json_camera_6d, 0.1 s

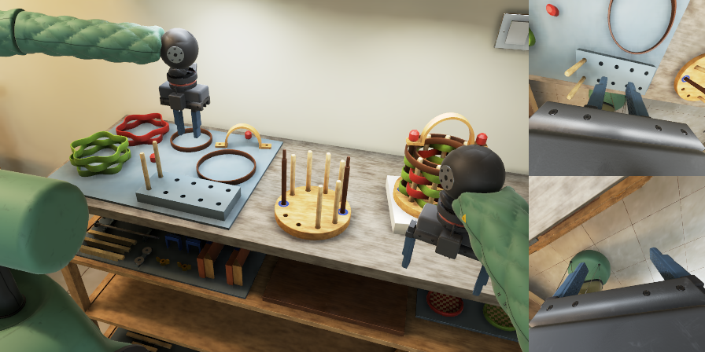R 308 169 771, 1 83 56, 85 29 -44, 110. L -188 -113 1105, 1 82 57, 94 19 -29, 34. Camera 718, -1 -82 -57
{"right": {"position": [0.308, 0.169, 0.771], "rotation": [0.531, -0.483, 0.696, 0.847, 0.291, -0.444], "gripper": 0.110}, "left": {"position": [-0.188, -0.113, 1.105], "rotation": [0.347, -0.534, 0.771, 0.938, 0.185, -0.294], "gripper": 0.034}}

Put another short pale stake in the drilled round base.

{"right": {"position": [0.308, 0.170, 0.771], "rotation": [0.531, -0.483, 0.697, 0.848, 0.291, -0.444], "gripper": 0.110}, "left": {"position": [-0.244, -0.117, 1.115], "rotation": [0.339, -0.535, 0.774, 0.941, 0.181, -0.286], "gripper": 0.034}}
